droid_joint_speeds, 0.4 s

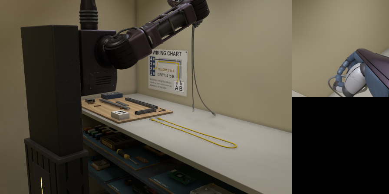R joints 121 23 -95 83 64 -71 145, 648 -14 1359, 63 59 -49, 60 -78 -18, 0, tips 14 29 91, 16 41 92, 6 38 53, -9 36 48, -18 35 43. Torso joints 737. Base. Camera -538 -911 1287, 68 71 -20, 72 -69 0

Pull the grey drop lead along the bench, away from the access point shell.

[0.01, -0.04, 0.01, -0.05, 0.01, -0.01, -0.01, 1.00, 0.000, 0.000, 0.000, 0.000, 0.000, 0.000, 0.000, 0.000, 0.000, 0.000, 0.000, 0.000, 0.000, 0.000, 0.000, 0.000, 0.000, 0.000, 0.000]
